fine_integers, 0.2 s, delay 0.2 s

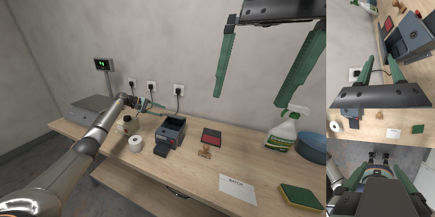R 348 -12 435, 0 0 -100, 0 -100 0, 80. L 654 296 167, 54 -73 -43, -52 12 -85, 40. Camera 122 39 508, 79 37 -48, 42 -91 0
34757,-1179,43543,-31416,-2,1,8000,65412,29627,16666,-12063,22291,-15896,4019

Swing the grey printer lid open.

34749,-1188,43536,-31412,1,-3,8000,70032,29257,19971,-17073,18532,-17788,4817
